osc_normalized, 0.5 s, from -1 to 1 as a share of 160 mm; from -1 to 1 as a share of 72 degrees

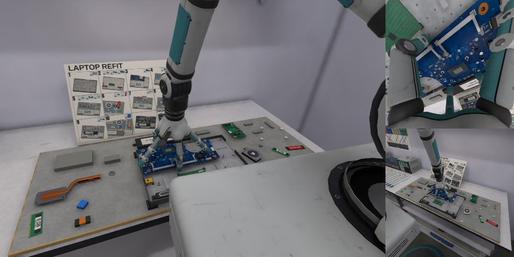R 571 120 45, 10 0 -99, 99 7 10, 126, tips 0 -70 149, 113 -36 129, 42 58 148, -42 58 148, -113 -37 129. Base. Camera -2 248 501, 81 -27 -52, -29 -96 5

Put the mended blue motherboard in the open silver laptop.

[-0.001, 0.000, -0.007, 0.000, 0.000, 0.000, -0.68, 0.000, -0.056, -0.003, 0.000, 0.000, 0.000, 0.026, 0.049, -0.008, -0.023, 0.040, -0.006, 0.000, 0.000, 0.000, 0.000, 0.000, 0.000]
